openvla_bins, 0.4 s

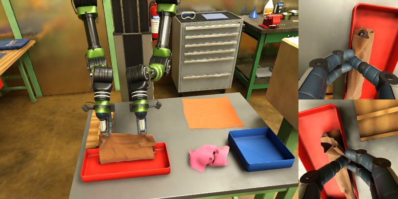R -174 135 909, 4 88 47, 3 -48 88, 0, tips 0 -8 145, 12 3 146, -12 2 147. L -29 132 918, 5 88 47, 9 47 -88, 0, tips 0 10 144, 12 1 146, -12 0 145. Base. Camera 1560, -4 -84 -54

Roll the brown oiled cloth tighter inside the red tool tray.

127 135 145 130 129 128 0 128 128 128 128 128 128 128 128 128 127 134 143 130 128 128 0 128 128 128 128 128 128 128 128 128 128 128 128
